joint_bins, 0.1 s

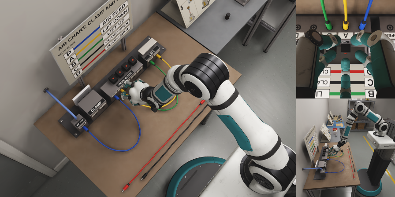R joints 0 51 113 0 -25 -36, 674 -1 981, 66 0 -75, 61 59 53, 38, tips 0 -27 146, 26 -8 146, 16 22 147, -16 22 147, -25 -8 147. Torso joints 892. Base. Camera 240 367 2264, 25 -28 -93, -75 -66 0

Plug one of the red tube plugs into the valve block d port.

128 127 129 134 127 125 61 128 128 128 128 128 128 128 128 128 128 128 128 128 128 128 128 128 128 128
